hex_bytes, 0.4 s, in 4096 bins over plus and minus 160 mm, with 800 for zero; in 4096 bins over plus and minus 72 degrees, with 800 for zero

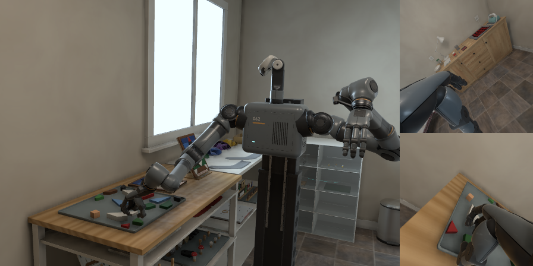R -251 551 1307, 0 100 0, -82 0 57, 21, tips 17 20 107, 26 72 109, 6 44 75, -13 40 67. L 496 206 1077, 0 100 0, 47 0 88, 96, tips 17 13 122, 29 -106 123, 6 -107 125, -18 -107 121. Base. Camera 603, 0 15 99, 100 -3 0

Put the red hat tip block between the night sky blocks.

81987A7B17FF80A621C7B800800800800800800800800800800800800800800800800800800000800800800800800800800800800800800800800800800
